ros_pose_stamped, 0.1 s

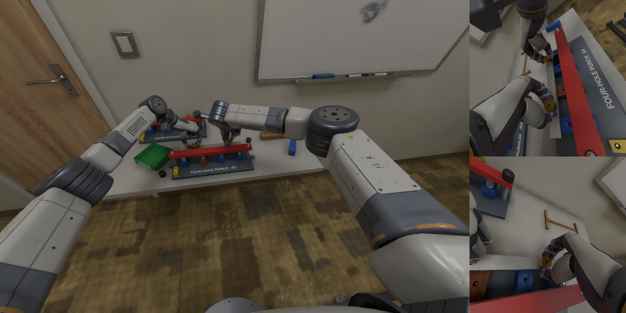R 715 -77 55, 0 0 -100, 89 -45 0, 19, tips 16 29 123, 23 63 124, 6 63 124, -10 40 63, -21 39 57. L 716 82 55, 0 0 -100, -30 95 0, 21, tips 16 -28 124, 24 -64 125, 6 -63 124, -10 -40 65, -22 -39 58. Base. Head -9 44. Camera 132 -13 517, 71 -12 -69, -16 -99 0
right_pose: {position: {x: 0.7150, y: -0.0768, z: 0.0551}, orientation: {x: 0.851, y: 0.525, z: 0.001, w: 0.000}}
right_gripper: {position: 0.0194}
right_thumb: {thumb_x: 0.0159, thumb_y: 0.0288, thumb_z: 0.1235}
right_index: {index_x: 0.0234, index_y: 0.0631, index_z: 0.1244}
right_middle: {middle_x: 0.0057, middle_y: 0.0633, middle_z: 0.1240}
right_ring: {ring_x: -0.0097, ring_y: 0.0403, ring_z: 0.0632}
right_little: {little_x: -0.0212, little_y: 0.0390, little_z: 0.0573}
left_pose: {position: {x: 0.7163, y: 0.0823, z: 0.0550}, orientation: {x: -0.151, y: 0.988, z: 0.001, w: 0.002}}
left_gripper: {position: 0.0206}
left_thumb: {thumb_x: 0.0155, thumb_y: -0.0279, thumb_z: 0.1236}
left_index: {index_x: 0.0239, index_y: -0.0640, index_z: 0.1248}
left_middle: {middle_x: 0.0062, middle_y: -0.0629, middle_z: 0.1244}
left_ring: {ring_x: -0.0095, ring_y: -0.0402, ring_z: 0.0651}
left_little: {little_x: -0.0216, little_y: -0.0392, little_z: 0.0583}
base: {forward: 0.0000, left: 0.0000, turn_left: 0.000}
head: {pan: -0.160, tilt: 0.761}

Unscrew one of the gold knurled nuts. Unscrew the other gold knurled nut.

right_pose: {position: {x: 0.7150, y: -0.0768, z: 0.0551}, orientation: {x: 0.753, y: 0.658, z: 0.001, w: 0.000}}
right_gripper: {position: 0.0037}
right_thumb: {thumb_x: 0.0177, thumb_y: 0.0511, thumb_z: 0.1156}
right_index: {index_x: 0.0222, index_y: 0.0535, index_z: 0.1217}
right_middle: {middle_x: 0.0057, middle_y: 0.0533, middle_z: 0.1200}
right_ring: {ring_x: -0.0097, ring_y: 0.0403, ring_z: 0.0611}
right_little: {little_x: -0.0202, little_y: 0.0400, little_z: 0.0543}
left_pose: {position: {x: 0.7163, y: 0.0824, z: 0.0550}, orientation: {x: -0.317, y: 0.949, z: 0.001, w: 0.002}}
left_gripper: {position: 0.0038}
left_thumb: {thumb_x: 0.0182, thumb_y: -0.0533, thumb_z: 0.1140}
left_index: {index_x: 0.0219, index_y: -0.0533, index_z: 0.1210}
left_middle: {middle_x: 0.0055, middle_y: -0.0519, middle_z: 0.1192}
left_ring: {ring_x: -0.0095, ring_y: -0.0402, ring_z: 0.0621}
left_little: {little_x: -0.0205, little_y: -0.0391, little_z: 0.0563}
base: {forward: 0.0000, left: -0.0001, turn_left: 0.000}
